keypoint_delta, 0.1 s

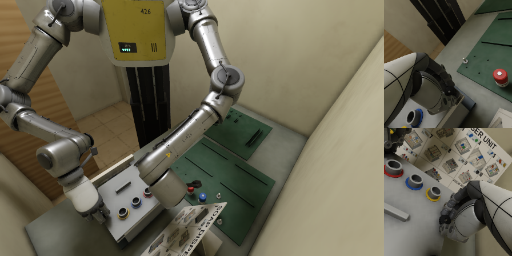R -268 620 251, 0 100 0, 68 0 -73, 16, tips 16 35 134, 27 67 136, 7 68 135, -11 44 67. L -63 622 334, 0 100 0, 42 0 -91, 16, tips 16 -36 133, 26 -69 135, 7 -69 134, -11 -44 67. Base. Camera 752, 4 67 74, 100 -6 0

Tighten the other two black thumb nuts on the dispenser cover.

R500500502513500490486500507t504537482i496478491m498479490r500500497 L499499501492500511512500487t504464482i497519493m499518492r500500497 B500500500
